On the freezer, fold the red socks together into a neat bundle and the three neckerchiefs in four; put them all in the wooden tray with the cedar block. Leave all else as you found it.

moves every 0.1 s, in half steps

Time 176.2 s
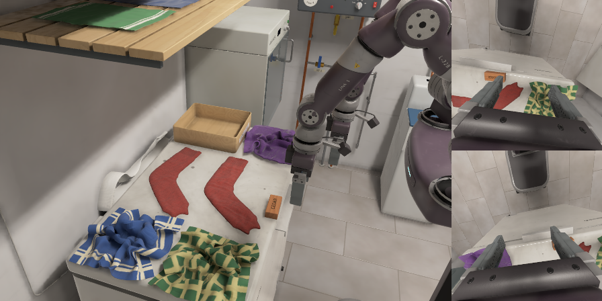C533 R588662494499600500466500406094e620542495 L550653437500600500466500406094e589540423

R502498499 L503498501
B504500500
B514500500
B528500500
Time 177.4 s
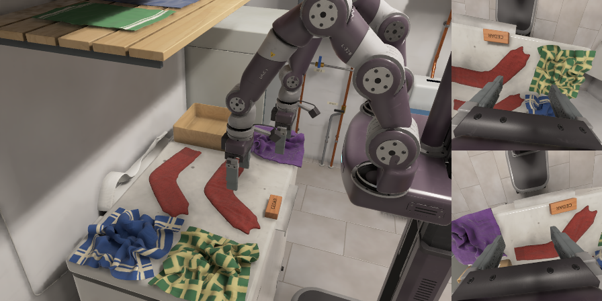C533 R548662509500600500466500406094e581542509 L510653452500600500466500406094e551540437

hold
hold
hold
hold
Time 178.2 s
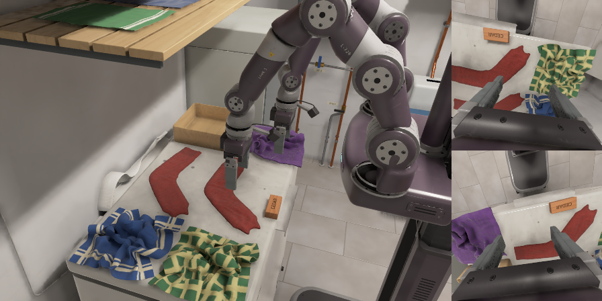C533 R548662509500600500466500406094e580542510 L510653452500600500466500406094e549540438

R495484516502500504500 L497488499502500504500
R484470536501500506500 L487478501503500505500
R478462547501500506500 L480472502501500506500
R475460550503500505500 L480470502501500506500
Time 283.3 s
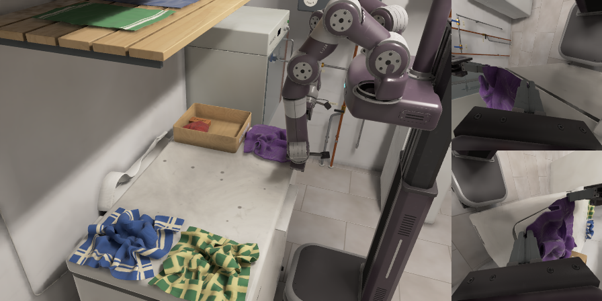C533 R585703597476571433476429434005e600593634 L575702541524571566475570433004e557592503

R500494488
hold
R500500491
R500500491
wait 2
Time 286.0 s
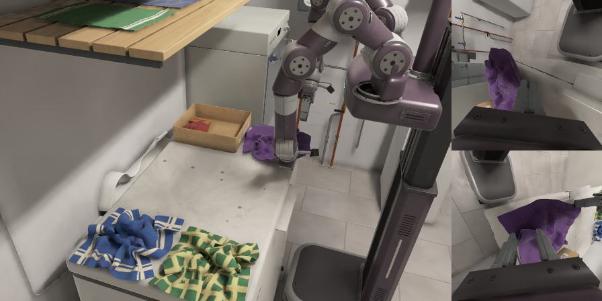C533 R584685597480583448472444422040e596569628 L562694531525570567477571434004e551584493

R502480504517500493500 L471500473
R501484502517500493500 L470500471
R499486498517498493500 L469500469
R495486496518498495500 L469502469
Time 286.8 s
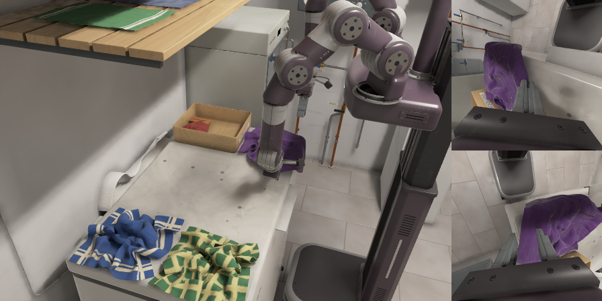C533 R581679594490595472468470410040e590556611 L548695518525570567477571434004e545586481

R482490480518500495500 L475502468
R482492480515500494500 L476504470
R481494478515500494500 L476504470
R481496478514500497500 L479504470
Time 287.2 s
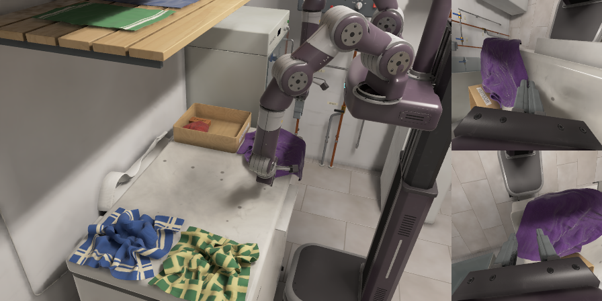C533 R576678590494599484467483407040e587552598 L542696511524570567477571434004e544588476

R481498478514500497500 L483502473
R482498480513500495500 L484502475
R487498484510500497500 L488502482
L498500492
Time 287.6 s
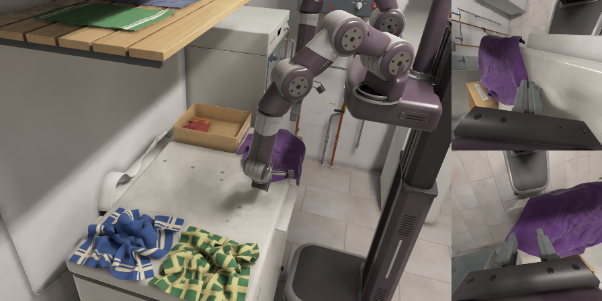C533 R572678585497600493466492406040e583551588 L539697506525570567477571434004e543590472

hold
hold
hold
hold
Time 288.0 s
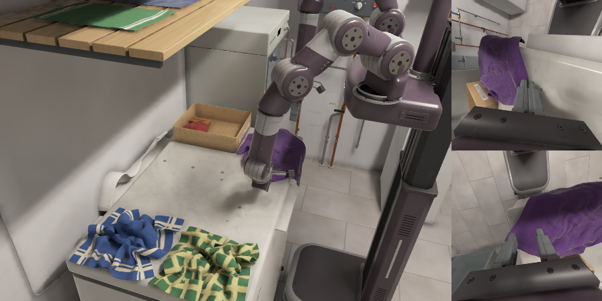C533 R572678586496600492466492406040e584551588 L539697506525571567477571433004e543590472

hold
R504500503 L501498502
L502498504
hold
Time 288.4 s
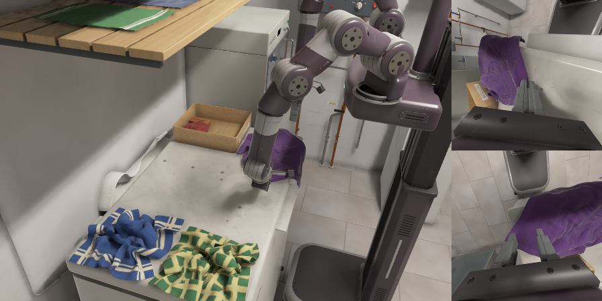C533 R572678586496600492466492406040e584552589 L539697506525571567477571433004e543590472

hold
hold
hold
hold
R496502477502500499510
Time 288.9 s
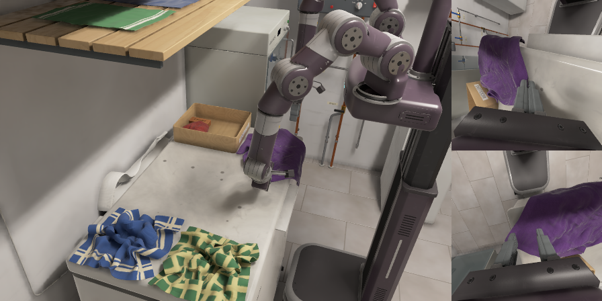C533 R572678586496600492466492406040e584552589 L539697506525571567477571433004e543590472

R491504450504500498500
R489508440504500498500
R490514437504500498500
R492524440504500498500
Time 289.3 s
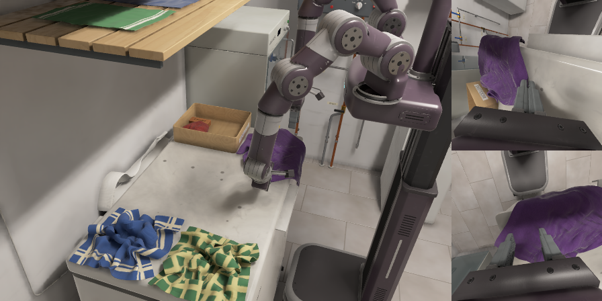C533 R570680573498600496466495406050e580554576 L539697506524571566477571433004e543590472

R492528445504500498500
R494532453504500498500
R496536459504500498500
R499540466
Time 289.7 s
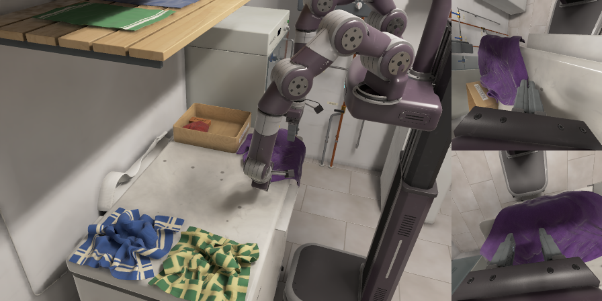C533 R568688562500600499466499406050e576561564 L539697506524571566477571433004e543590472

R502542474500500500500
R503546480
R504544486
R503526494
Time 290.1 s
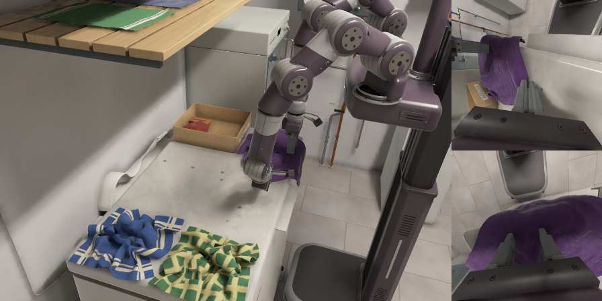C533 R568698557501600500466500406050e576571560 L539697506524571566477571433004e543590472

hold
hold
R503498501
hold
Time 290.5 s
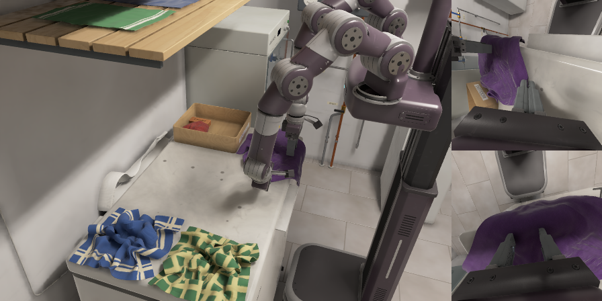C533 R568699557501600499466500406050e576573560 L539697506525571567477571433004e543590472

R503502501
R503506501501500502500
R503506501
R501504502
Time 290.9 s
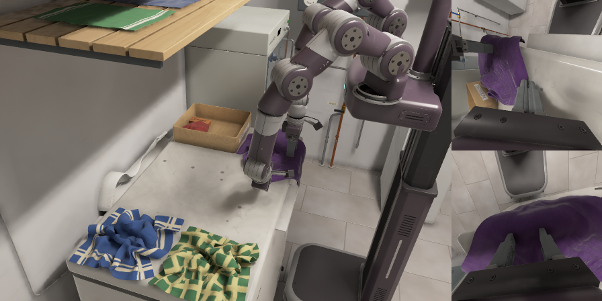C533 R568700557500600500466500406050e577574559 L539697506525571567477571433004e543590472

R502506504
R501506502
R503506501
R503506501
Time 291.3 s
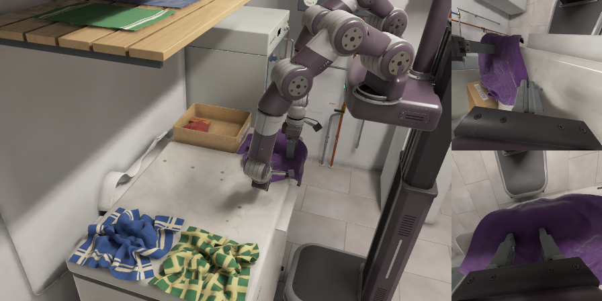C533 R568702557500600500466500406050e577575560 L539697506525571567477571433004e543590472

R503508501
R503498501
hold
hold
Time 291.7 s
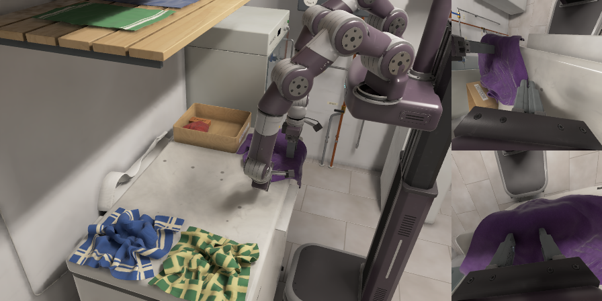C533 R568702557500600500466500406050e577575560 L539697506525571567477571433004e543590472

hold
hold
hold
hold
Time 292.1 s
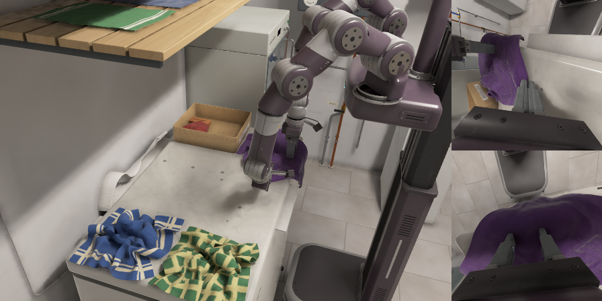C533 R568702557500600500466500406050e577575560 L539697506525571567477571433004e543590472

hold
hold
hold
hold
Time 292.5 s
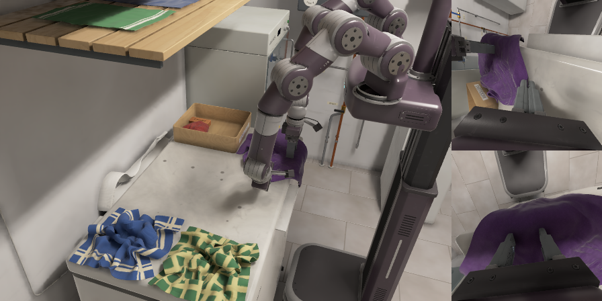C533 R568702557500600500466500406050e577575560 L539697506525571567477571433004e543590472

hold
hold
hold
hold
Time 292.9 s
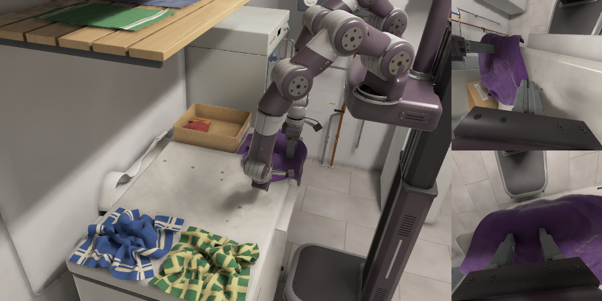C533 R568702557500600500466500406050e577575560 L539697506525571567477571433004e543590472

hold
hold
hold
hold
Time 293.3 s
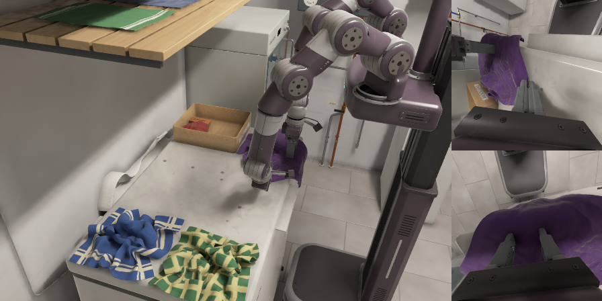C533 R568702557500600500466500406050e577575560 L539697506525571567477571433004e543590472

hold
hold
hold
R503498501 L503496501
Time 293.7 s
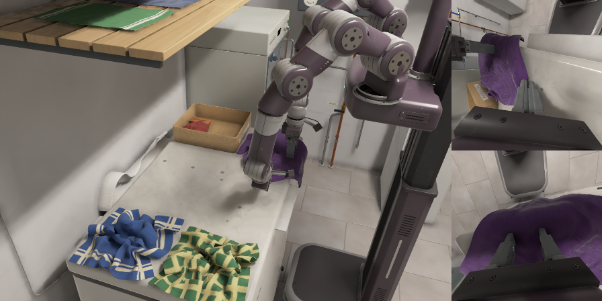C533 R568702557500600500466500406050e577575560 L539697506525571567477571433004e543590472

hold
hold
hold
hold
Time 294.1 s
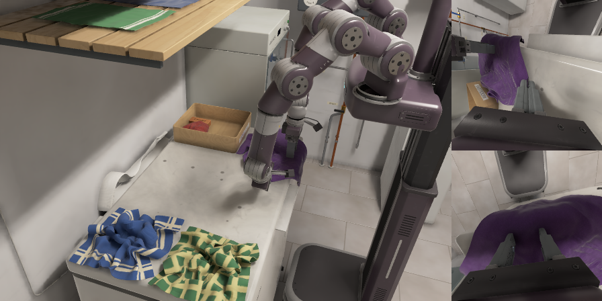C533 R568702557500600500466500406050e577575560 L539697506524571567477571433004e543590472

hold
hold
hold
hold
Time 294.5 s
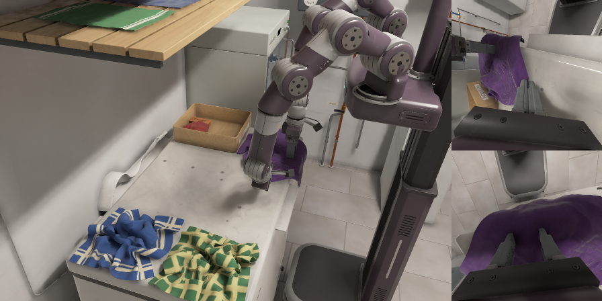C533 R568702557500600500466500406050e577575560 L539697506525571567477571433004e543590472

hold
hold
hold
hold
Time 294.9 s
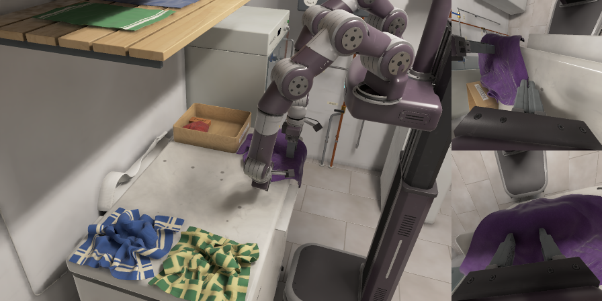C533 R568702557500600500466500406050e577575560 L539697506525571567477571433004e543590472

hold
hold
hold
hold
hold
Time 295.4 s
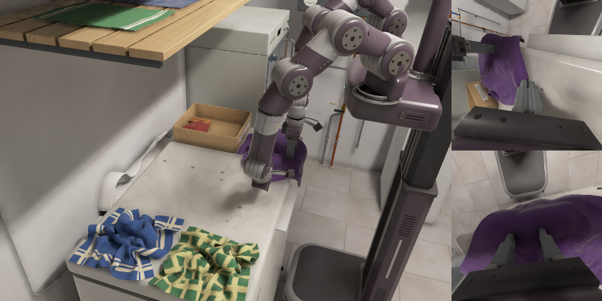C533 R568702557500600500466500406050e577575560 L539697506525571567477571433004e543590472

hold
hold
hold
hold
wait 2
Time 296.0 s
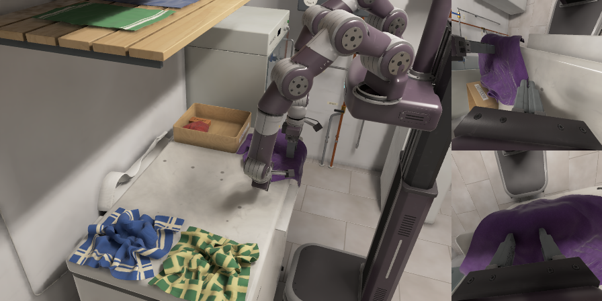C533 R568702557500600500466500406050e577575560 L539697506525571567477571433004e543590472

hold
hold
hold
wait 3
Re508502502
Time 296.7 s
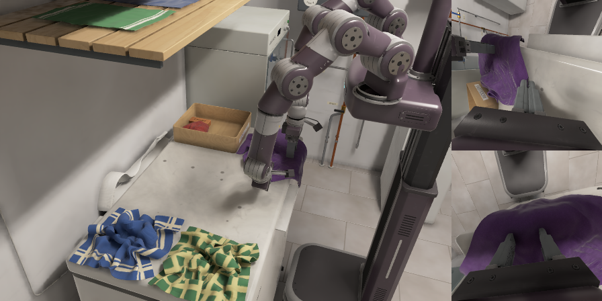C533 R568702557500600500466500406050e577575560 L539697506525571567477571433004e543590472

R500500500e515504503 L500498500
R491500491e516508500 L491498491497500504500
R477502483500498500500e517512498 L480498484497500506500
R471502481e459504479 L476498481497500506500
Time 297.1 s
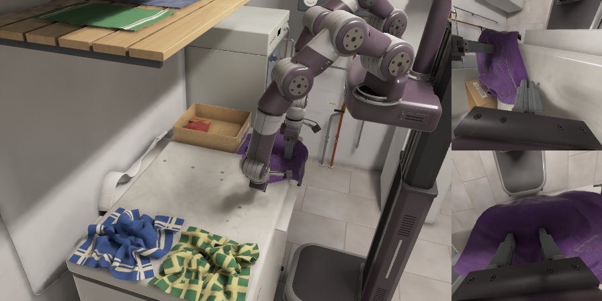C533 R565702555498600500467499406050e577575558 L536697504522572565474569432004e543589471

R469500481500498496500e446502477 L475500480497500506500
R470502482499496498500e462504480 L475500480496500505500
R471500481 L479500479494500506500
R473500481500496500500 L481498478495500507500
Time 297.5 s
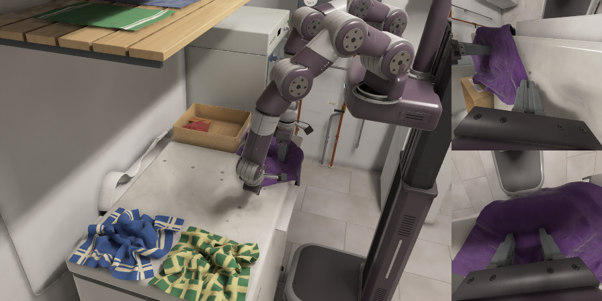C533 R558702550500600500469500405050e567575554 L530697499519575563472566430004e543589470

R474500482500496500500e578530516 L481498478497500506500
R473500481498496501500 L481498478496500505500
R463500475498496501500e592538522 L481498478494500506500
R471502480499496498500e596542525 L481500478495500507500
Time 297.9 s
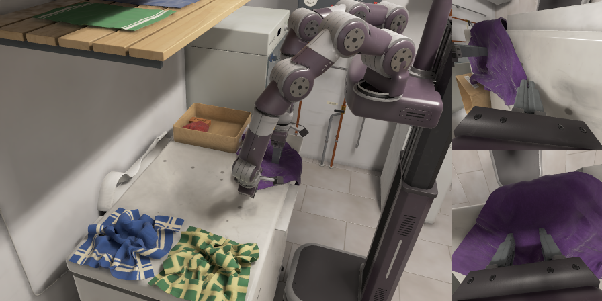C533 R551702547497600501472500404050e564576551 L526697494516578561469562428004e543588468

R475500475500496496500 L485500476497500506500
R484498468494496489500e571540520 L486496475496498505500
R474504473494496494500e572546527 L481498474494498506500
R476500477493494495500e557540525 L489500476494500506500
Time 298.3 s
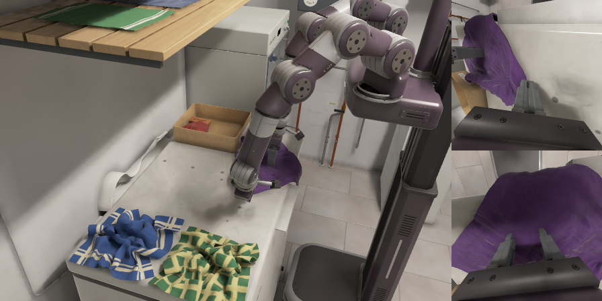C533 R547702542496600503475502403050e570578549 L522697488512580558467559426004e543588465

R476500472492494490500e537540518 L489496476495500507500
R466500464492492490500e530546513 L488498475495500507500
R455500452492488490500e529552507 L488500470495498507500
R448500447492488490500e526556506 L488498470495498507500
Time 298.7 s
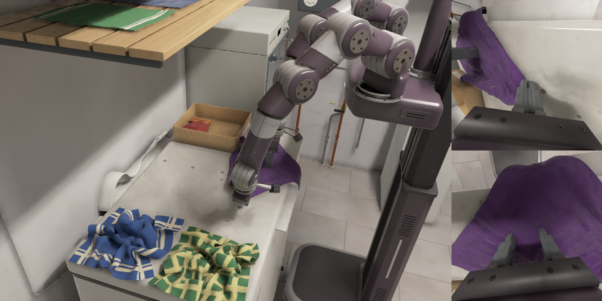C533 R543702539494600504478503403050e571580548 L519697482508583555464554424004e544588462

R451502449491488491500e523556508 L488498470495500507500
R448500447491486491500e522558506 L488498470495500507500
R450500450492488493500e520558507 L487498473495498507500
R449500453491488496500e521558509 L488498475495498507500
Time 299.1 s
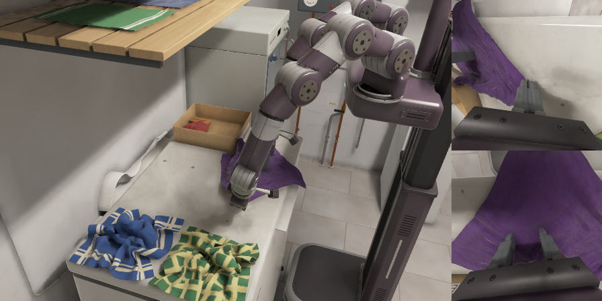C533 R538702534492600505483503402050e572582545 L516697475503585552462549422004e545587459

R446500452491486496500e521560509 L488498475495500507500
R463502466e517552514 L494498485
R478502480491494491500e515542519
Re516540521
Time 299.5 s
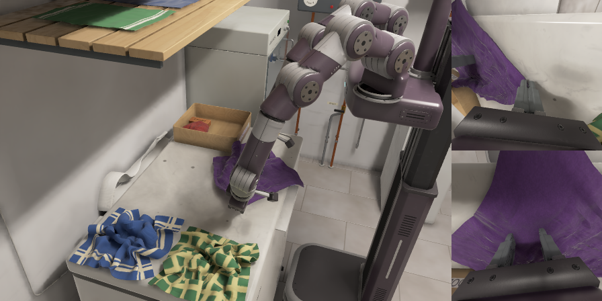C533 R534701530490599505486503401050e573585544 L515697472501586551461547421004e545587458

Re516540521 L501498502
Re515540519
hold
Re463490479 L503498501
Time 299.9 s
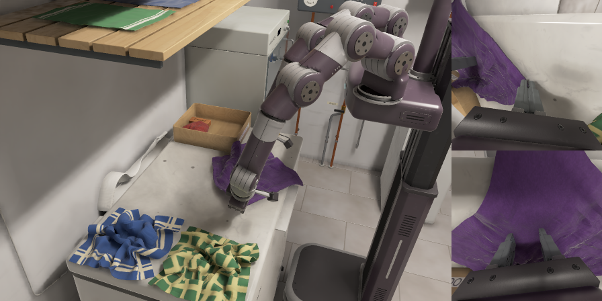C533 R532702528489599503488502401050e570585542 L515697472501586551461547421004e545587458

R497500495e484492488
Re500502496
Re501502497
Re501504497
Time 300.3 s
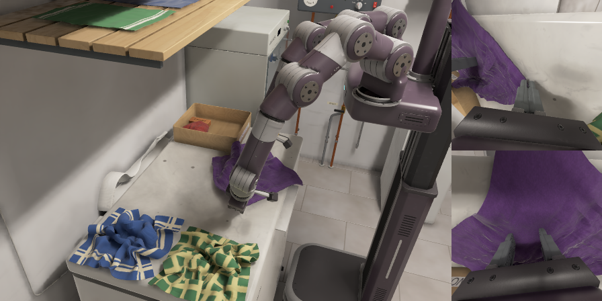C533 R532701528490599503488502401050e568583541 L515697472501586551461547421004e545587458

Re552552540
R502488504e550540541
R502468504e550520541
R502446504494502489500e550500541
R501422506e553478542
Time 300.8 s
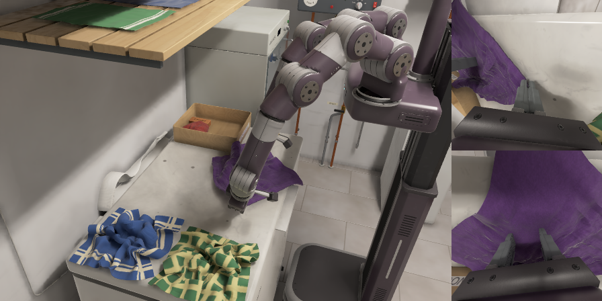C533 R531701528490599504488503401050e568583541 L515697472501586551461547421004e545587458

R508404507494504489500e553456542
R516384509496508489500e556434540
R527360512498510488500
R539374513498510488500e560416538
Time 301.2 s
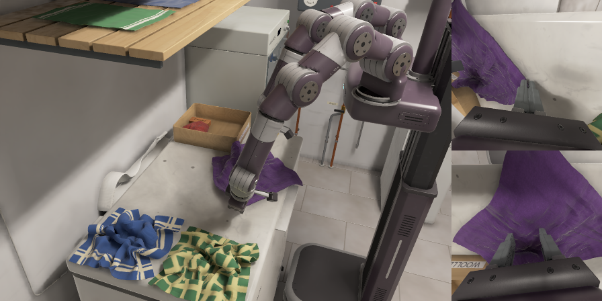C533 R533686529490599505485504401050e570568541 L515697472501586551461547421004e545587458

R538430511497508490500e567476538
R543442511497506490500e565478535
R529458507496504489500e533482523
R513488502e512508518
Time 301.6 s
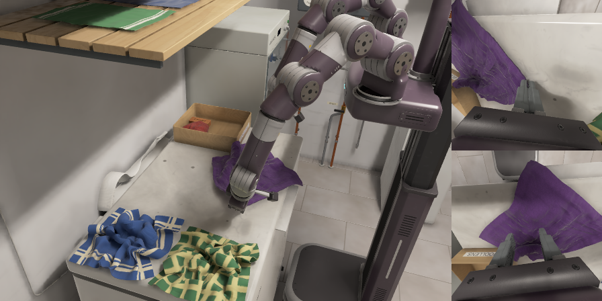C533 R540675530491599508480506402050e579560544 L515697472501586551461547421004e545587458

Re508516518
Re510516518
Re511516519
Re511516519
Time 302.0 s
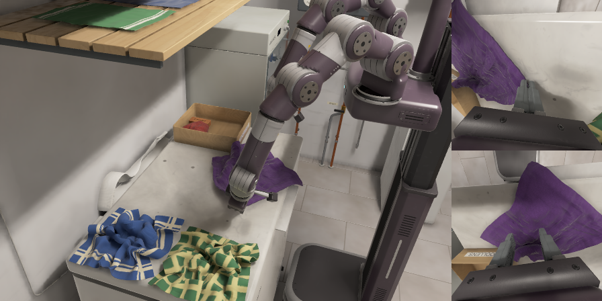C533 R539675530492599509480507402050e578560544 L515697472501586551461547421004e545587458

Re511516519
hold
Re450468480
R501500502500500500500e499502498
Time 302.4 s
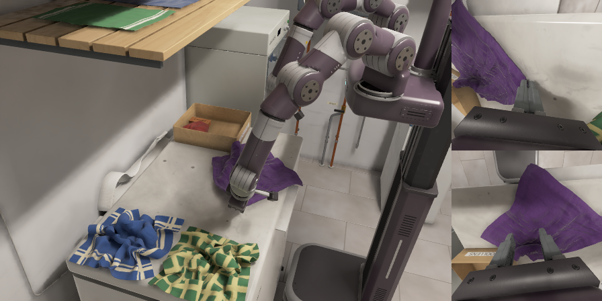C533 R540674530494600507480506402050e572556541 L515697472501586551461547421004e545587458

hold
L506494503
hold
hold
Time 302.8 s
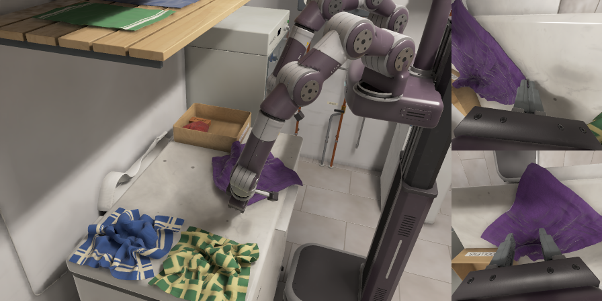C533 R540674530493599508480506402050e576557542 L515697472501586551461547421004e545587458

hold
hold
hold
hold
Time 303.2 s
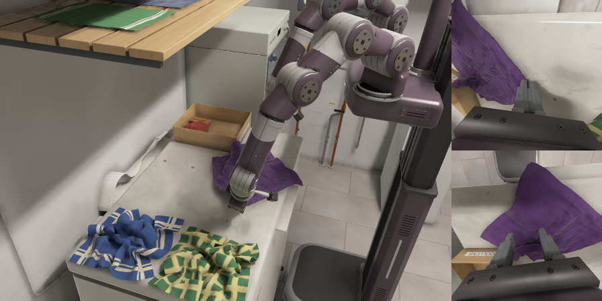C533 R539674530493599508480506402050e575557542 L515697472501586551461547421004e545587458

R504500503
R502506508497500504500 L503498501
R497516520493502508500
R497528531489502513500
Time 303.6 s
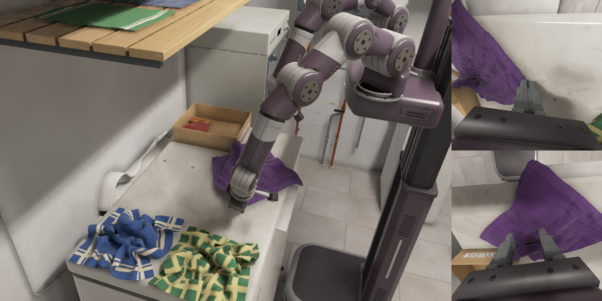C533 R539677532490599506480504402050e575558544 L515697472501586551461547421004e545587458

R505536538481502515500
R520540539473502517500
R536538537466504517500
R557532525459506513500
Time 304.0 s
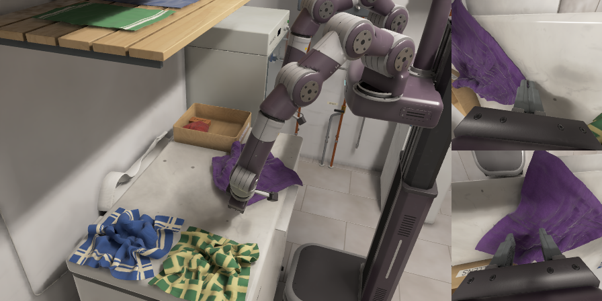C533 R542685540478597487478482404050e573562554 L515697472501586551461547421004e545587458

R578518509453506510500
R594504496448508506500
R600490486449508503500
R597478481450508500500
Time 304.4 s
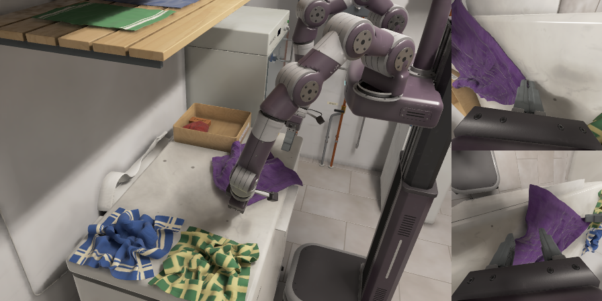C533 R561687540472585455475448418050e572569565 L515697472501586551461547421004e545587458

R582472480455510497500
R563474481466508496500
R537482489480504497500
R518492495491500500500
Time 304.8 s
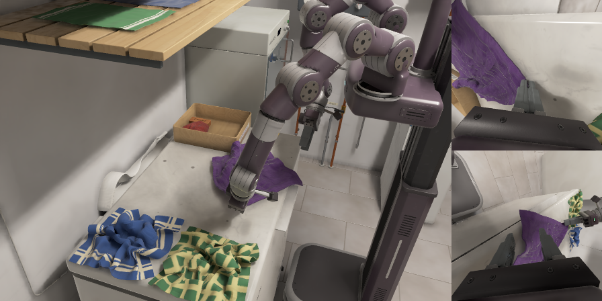C533 R574682536470571437470430435050e578573572 L515697472501586551461547421004e545587458

hold
R501498502
hold
hold
